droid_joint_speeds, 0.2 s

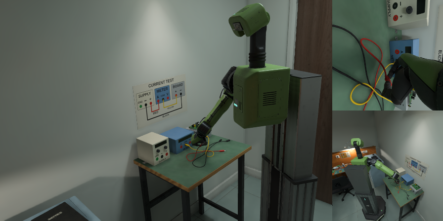R joints -50 59 113 -78 60, 145 -525 69, -53 -44 -72, 78 -58 -22, 1, tips 17 35 106, 18 59 108, 7 43 66, -10 41 58. Torso joints 818. Base. Camera 573 958 801, -13 -95 -29, -98 17 -8

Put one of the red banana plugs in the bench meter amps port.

[0.42, -0.07, -0.29, 0.66, -1.34, 1.00, 0.000, 0.010, -0.009, 0.005, -0.010, -0.004, 0.000, 0.000, -0.010, 0.000, 0.000, 0.000, 0.000, 0.000, 0.000, 0.00]
